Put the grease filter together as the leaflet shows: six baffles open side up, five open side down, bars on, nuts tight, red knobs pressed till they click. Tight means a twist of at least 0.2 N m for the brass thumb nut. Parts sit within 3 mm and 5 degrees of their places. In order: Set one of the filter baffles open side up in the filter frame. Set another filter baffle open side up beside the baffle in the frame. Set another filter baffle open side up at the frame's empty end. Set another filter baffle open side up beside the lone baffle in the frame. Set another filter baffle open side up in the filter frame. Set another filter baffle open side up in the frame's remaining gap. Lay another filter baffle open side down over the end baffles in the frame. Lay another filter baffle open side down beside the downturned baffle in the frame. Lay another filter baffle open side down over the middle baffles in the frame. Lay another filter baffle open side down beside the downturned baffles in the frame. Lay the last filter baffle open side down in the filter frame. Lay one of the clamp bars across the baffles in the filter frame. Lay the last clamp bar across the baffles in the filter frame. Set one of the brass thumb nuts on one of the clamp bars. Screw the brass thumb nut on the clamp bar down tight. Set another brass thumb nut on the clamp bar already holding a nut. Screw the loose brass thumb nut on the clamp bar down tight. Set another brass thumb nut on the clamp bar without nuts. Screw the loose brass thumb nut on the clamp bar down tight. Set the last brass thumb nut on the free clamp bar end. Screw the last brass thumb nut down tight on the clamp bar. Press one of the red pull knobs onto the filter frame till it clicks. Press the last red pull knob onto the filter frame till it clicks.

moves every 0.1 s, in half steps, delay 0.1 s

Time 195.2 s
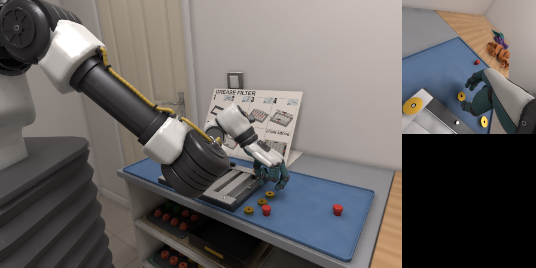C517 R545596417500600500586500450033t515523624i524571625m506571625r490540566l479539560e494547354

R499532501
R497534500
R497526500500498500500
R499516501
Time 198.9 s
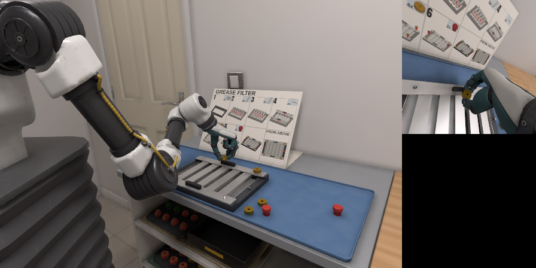C517 R512590465500600499589501546017t515530624i524563625m506562625r490542556l478542551e465564380

R449500568503456500500
R455500562501460501500
R460500554500466500500
R469500540500476500500
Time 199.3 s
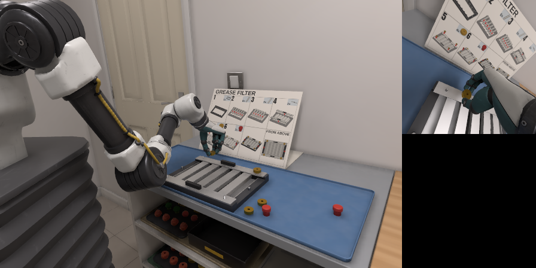C517 R503591478500600499572501570017t515530624i524563625m506562625r490542556l478542551e459564388

R476500530503482500500
R484504518503488500500
R493508507
R499510499
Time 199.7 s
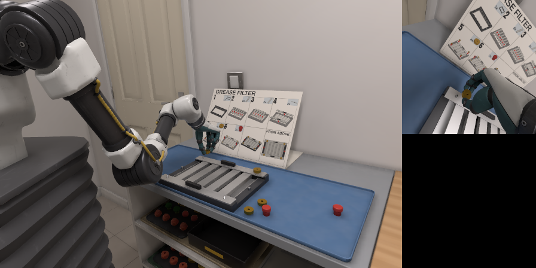C517 R500593483500600500565500576017t515530624i524563625m506562625r490542556l478542551e457563391

R499504496
R497498497500500500500
hold
hold
hold
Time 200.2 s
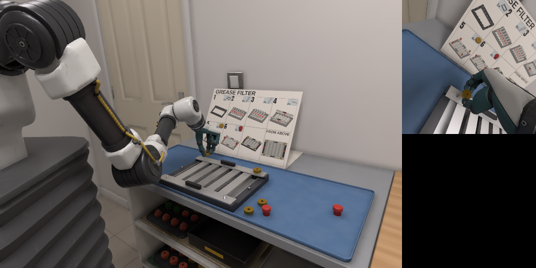C517 R500594483500600500565500576017t515530624i524563625m506562625r490542556l478542551e457563391

Rt501524491m500490496r500501499
hold
hold
R482496504
R469496508
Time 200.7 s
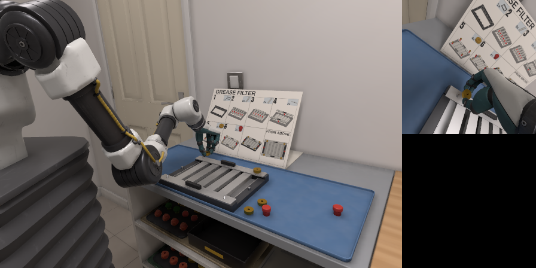C517 R499594483500600500565500576017t513530624i524563625m507563625r490543556l478542551e456563391

R473496507
R489498503t504523492i498487495
R499502499
R500506497
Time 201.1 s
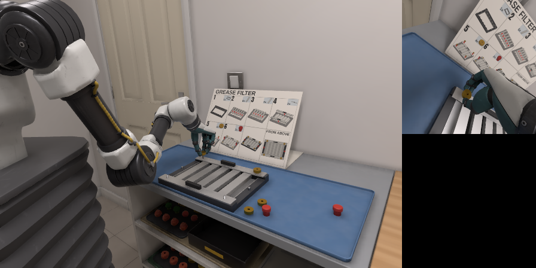C517 R496594484500600500565500576017t514530624i524563625m507563625r490543556l478542551e453564392

R499510496
R497510497
hold
R497502500
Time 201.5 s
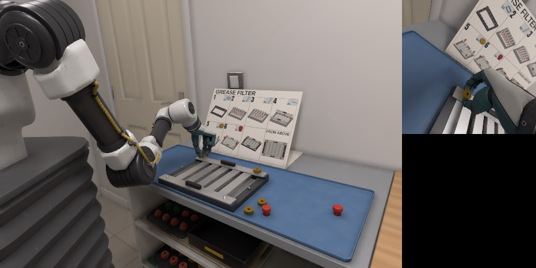C517 R496597484500600500565500576017t514530624i524563625m507563625r490543556l478542551e453564391

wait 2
Rt502512497i499493498m499494498
Rt500499500i500499500m500499500
Rt500498500i500502500m500502500
Rt500497500i500504500m500504500
Rt500494500i500508500m500509500r500499502l500499501
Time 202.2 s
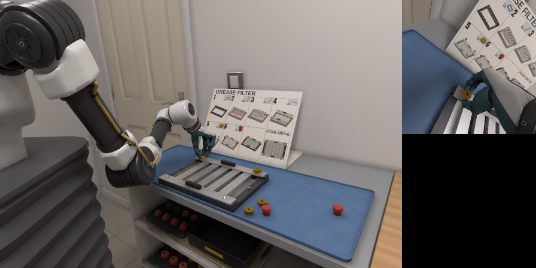C517 R496597484500600500565500576022t514527624i524564625m507564625r490543556l478542551e453564391

Rt501493500m500508500r500496503l500498505
Rt501496500m500505500r500498506l500499504
Rt501499500m500501500r500499504l500499503
R490496507r500500503l501499504
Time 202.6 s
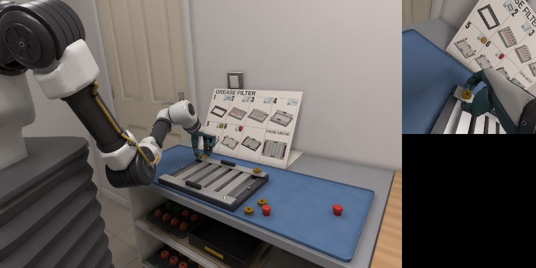C517 R496597484500600500565500576035t515521624i524571625m506572625r490540561l478540555e453564391

R476496518r500500502l501499504
R467496515r500500502
R466498497r500500502
R494496469r500500502l500500501
